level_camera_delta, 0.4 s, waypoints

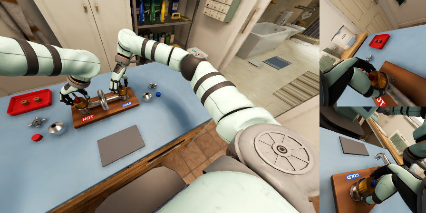R -156 375 382, 0 100 -1, -52 -1 -86, 48, tips 13 9 105, 20 69 105, 6 70 106. L -312 377 294, 0 100 0, 97 0 25, 48, tips 13 -9 105, 20 -69 106, 5 -70 106. Base. Camera 466, 7 79 60, 100 -8 0

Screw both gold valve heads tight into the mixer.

R500501500501500499501t500500500i500500500m500500500 L500501499499500500501t500500500i500500500m500499500 B500500500
